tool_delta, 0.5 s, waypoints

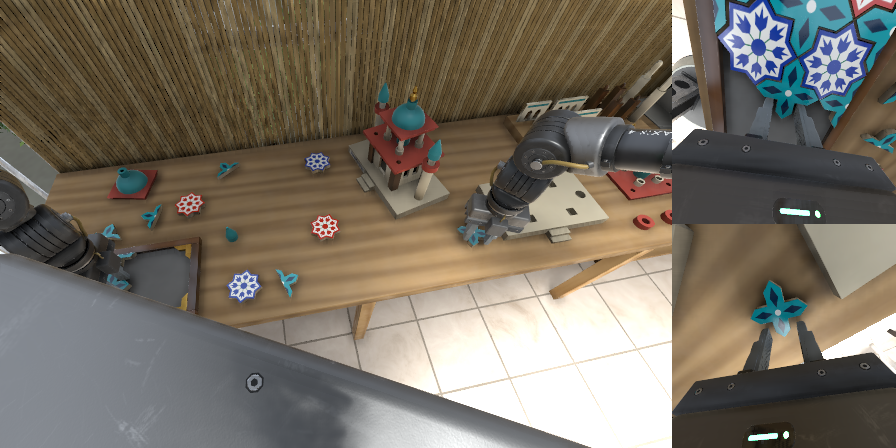R 330 611 356, 0 100 0, 97 0 -25, 36. L -461 615 240, 0 100 0, -18 0 98, 30. Base. Head 17 57. Camera 644, 0 84 54, 100 0 0

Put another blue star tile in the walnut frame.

R501501500500500500500 L488508475501500500539 B500500500 E500500
